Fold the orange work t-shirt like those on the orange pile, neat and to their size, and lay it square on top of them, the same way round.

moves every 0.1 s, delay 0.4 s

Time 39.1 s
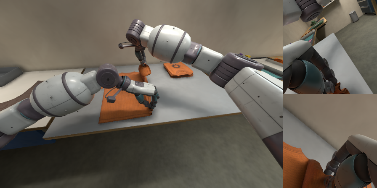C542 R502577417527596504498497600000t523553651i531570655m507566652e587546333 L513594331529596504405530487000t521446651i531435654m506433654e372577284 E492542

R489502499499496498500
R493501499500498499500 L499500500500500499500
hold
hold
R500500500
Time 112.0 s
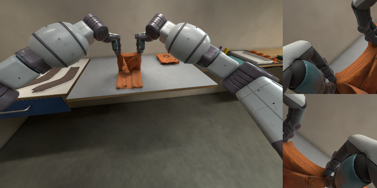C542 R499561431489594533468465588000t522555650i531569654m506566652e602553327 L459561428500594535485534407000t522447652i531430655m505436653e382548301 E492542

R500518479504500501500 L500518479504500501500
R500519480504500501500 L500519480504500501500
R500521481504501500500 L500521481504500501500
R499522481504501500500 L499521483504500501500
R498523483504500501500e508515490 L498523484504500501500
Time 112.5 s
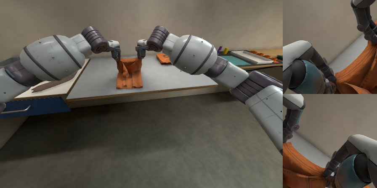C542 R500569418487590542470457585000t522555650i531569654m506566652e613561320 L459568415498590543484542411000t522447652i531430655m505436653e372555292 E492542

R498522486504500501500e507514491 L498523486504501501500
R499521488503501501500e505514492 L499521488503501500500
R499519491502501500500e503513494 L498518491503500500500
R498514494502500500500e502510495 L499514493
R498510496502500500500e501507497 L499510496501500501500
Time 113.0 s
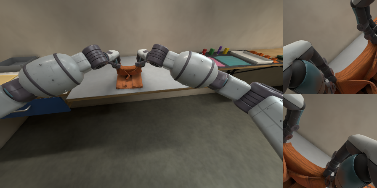C542 R499579410487587548471451582000t522555650i531569654m506566652e617569316 L459578407497587549483548414000t522447652i531430655m505436653e367563286 E492542

R499506498 L499506498501500501500
R500503499 L499503499
hold
hold
L500499500
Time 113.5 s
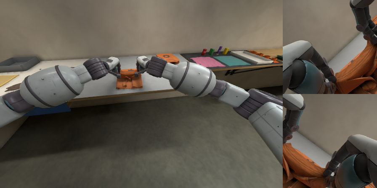C542 R499586406486585552472447580000t522555650i531569654m506566652e619574313 L458586403497585553482551416000t522447652i531430655m505436653e365568281 E492542

hold
hold
hold
R499499500
hold
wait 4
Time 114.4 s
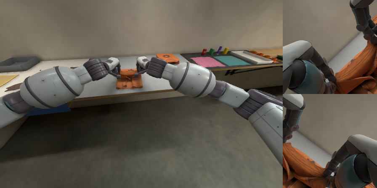C542 R498587406487585551472447580000t522555650i531569654m506566652e619575312 L458586403496585553482552416000t522447652i531430655m505436653e365569280 E492542

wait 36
R501499499 L500499499
R501498498501500500500 L500498498501500500500
R500496496502500501500 L500496496502500500500
R500495494503500501500 L500495494503500500500
R501493491504501501500 L501493491504500501500e496499495
R501494489504501500500 L502494488504500501500e495500494
R501498487505500500500 L501498487504499501500e495503493
R501504488505500500500 L501504487504499501500
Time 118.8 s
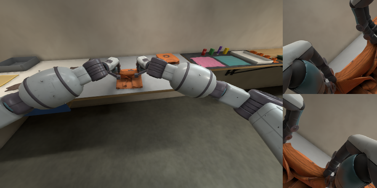C542 R498585405486584553473445579000t522555650i531569654m506566652e619575312 L458585402496584555482553417000t522447652i531430655m505436653e364569280 E492542

R501508489505500501500 L501508489505500501500
R501511491504501501500 L501510491505500501500
R501512492504501501500 L500513493505500501500
R500514494505500501500 L501513494504500500500
R500514495505500500500 L501515495504500500500
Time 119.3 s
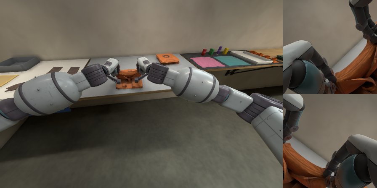C542 R499584399486579560474439575000t521555650i531569654m506566652e622577309 L458584396495579561482559421000t522447652i531430655m505436653e362571277 E492542

R500514496504500500500e502510493 L501514496505499501500
R500512497504501501500e502508495 L500513497504499501500
R501510498504501501500e501508495 L500510498503500501500
R500508499 L500507499502500500500
R500505500501500500500 L500505499502500500500
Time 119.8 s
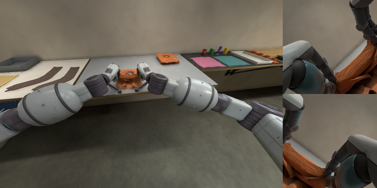C542 R499590396485574566475433570000t521555650i531569654m506566652e623584305 L459590393494574567481565426000t522447652i531430655m505436653e361578272 E492542

hold
L500501500
hold
hold
hold
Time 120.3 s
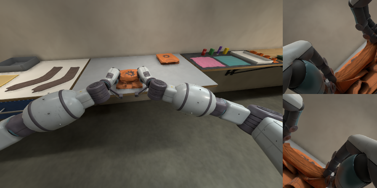C542 R499595395485571569476430567000t521555650i531569654m506566652e623588303 L459594392493571570481568430000t522447652i531430655m505436653e361582270 E492542

R500500499499500500500t503515494i498485494 L500500500498500500500t502481492i498518493
R500500499497499500500t501504498i498493497m500503500 L500500500497500500500t501492496i499509496m501497499e498492503
R500499499494499499500t500488502i499506500m500512502 L500499499494500499500t500510501i499495499m500487501
R501499499491499498500t500479503i499513500m500515502 L500500499491501498500t499519502i500486500m500483502
R500499498489499498500t501477503i500515501m500514502 L500498499489501498500t500521502i500485500m500484502
R500499499488500498500t500487502i500510501 L500499498488501498500t499513501i500490500m500492501
R500499499487499498500t500495500i500503500 L500499498487501498500i500497500
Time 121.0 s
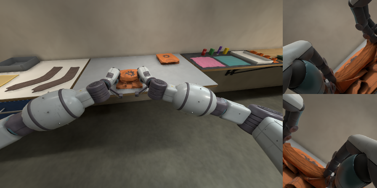C542 R499595395485572567475431568000t521554650i530569654m506567652e624587303 L459594392493573569481567428000t522448651i530430655m506434652e361581270 E492542

R500499499487499498500e498482510 L499500499487500498500
R500499498487499498500 L500499499487500498500i500501500
R500499498487499498500 L501500498488501498500t500499500e501483509
R500499499488499499500 L500500499488501498500
R500499499490500499500 L499500499489501498500
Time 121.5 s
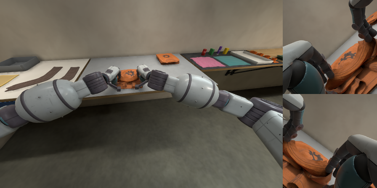C542 R499595394487585551472447580030t521532653i530583655m506583655e623581307 L459595391497585553482551416031t521468653i530416654m506417655e361574273 E492542

R500499500492500499500 L500499499492501499500
R500500499495499499500 L500500499495500500500
R500500499496500499500 L500500499496500500500
R501501498496500499500 L500501498496500499500
R500501496495500499500 L500501496495500499500
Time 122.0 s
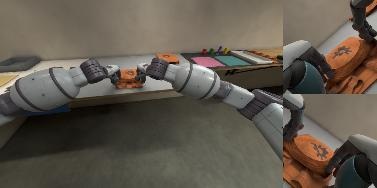C542 R499595392488594533470465589030t521532653i530583654m506583655e621574311 L459595389500594534482534408030t521467653i530417654m506417655e361567277 E492542

R501502492493499499500 L500502492493500499500
R500502489492499499500e500492502 L501501489492501499500
R501502488491499499500 L501502487491501498500
R501502487491500499500 L501502487491500498500
R501502486491500498500 L500503487491500499500
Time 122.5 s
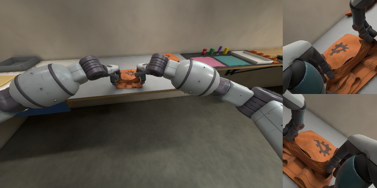C542 R499595390490596525469473591030t521532653i530583654m506583655e620572312 L459595388501597526482526405030t521467653i530417654m506417655e362565279 E492542

R500502486492499499500 L501502487492500499500
R500501486493499499500 L501501486493500499500
R501501485 L501500485e496495497
R501501485498500499500 L501500485498501500500
R501501485 L501501484
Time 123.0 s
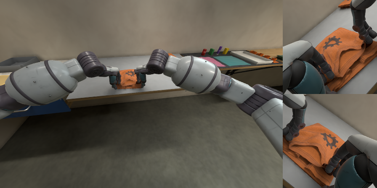C542 R500597383492599510468488594030t521532653i530583654m506583655e620570313 L459597380503599511482512402030t521467653i530417654m506417655e361563279 E492542

R501501485 L501502485
R501501487 L501501487
R500501489e504498498 L501500489
R500500492 L501500492
R500499495 L500500495
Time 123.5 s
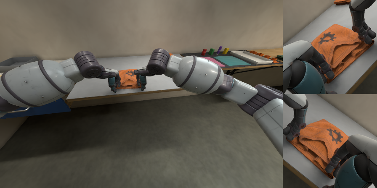C542 R501597375493600504467493594030t521532653i530583654m506583655e621570312 L460598372504600506482507402030t521467653i530417654m506417655e359562276 E492542

R500496496 L500496497
R500491497 L500491497
R500484497 L500484497
R500480498 L500480498
R500478502 L500478502e501487505
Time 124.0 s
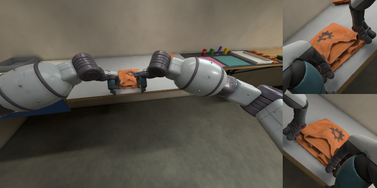C542 R501597371493600504467493594030t521532653i530583654m506583655e623569312 L460597368504600506482507402030t521467653i530417654m506417655e358562275 E492542

R500479506 L500480506
R500483508 L499483508
R499489506 L500488506
R499494503 L500494503
L500498501
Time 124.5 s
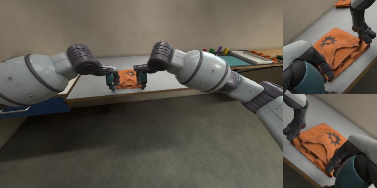C542 R501588370493600504467493594030t521532653i530583654m506583655e622566313 L460588368504600506482507402030t521467653i530417654m506417655e357558276 E492542

hold
hold
R500500502t500496500i500504500m500504500 Lt500504500i500496500m500496500
R499499504t500493500i500508500m500508500e500496501 L500500498501500500500t500507500i500493500m500493500
R497498506t500490500i500510500m500510500 L500501496503500500500t500510500i500490500m500490500
R495497509t500489500i500511500m500511500 L500501494504500501500t500511500i500489500m500489500
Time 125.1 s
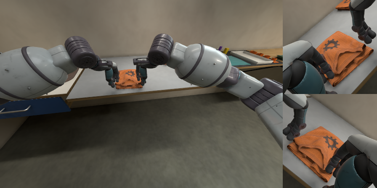C542 R500584372493600504467494594030t521532653i530583654m506583655e620564315 L460584370504600506482507402030t521467653i530417654m506417655e358556277 E492542

R493497512t500489500i500511500m500511500 L500502492505500501500t500511500i500489500m500489500
R492496516500499499500t500489500i500511500m500511500 L500502490505500502500t500511500i500490500m500490500
R490495519t500488500i500511500m500511500 L500504488507500502500
R489495522500499499500t500488500i500511500m500511500 L500504486508500502500
R488496523500499499500t500490500i500509500m500509500 L500505485508501502500
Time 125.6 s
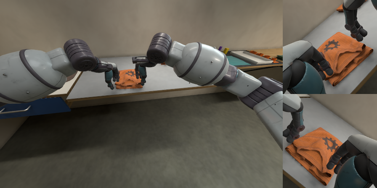C542 R499583376493600504467494594054t521521653i530595654m506596655e619563316 L460585368503599510482511402054t521478653i530405654m506405655e357556276 E492542

R488497524500499499500e484494510 L500505485508501502500
R488498524500499499500 L501506486509500502500
R489499524500499499500 L501506486509500503500e493505489
R489501524 L501506486509501503500
R490502525500499499500 L501506486508501502500
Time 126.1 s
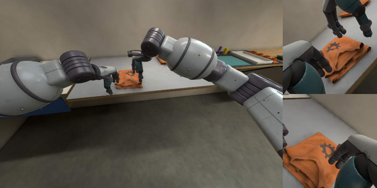C542 R494581386495600503465495594087t521504653i530612655m506612655e611561321 L460586362500597523480523405070t521487653i530397654m506397655e354559271 E492542

R489504524 L501507486508500502500
R490506524501499499500 L500507486509500503500
R490509524501499499500 L501508486509501503500
R491510523e485499506 L502508487508501502500
R491514521500499499500 L502509487508500502500
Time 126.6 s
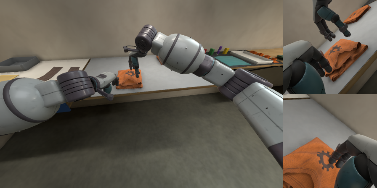C542 R488581399497600502463497593090t521502653i530613655m506613655e602559326 L460589355497592538479537409070t521487653i530397654m506397655e351562265 E492542

R492516519 L501509487509500502500e497510489
R494520516500498499500 L501508487509501503500
R495521514 L501508488508501502500
R496521510 L502508489507500502500
R498519506 L502508491507500502500
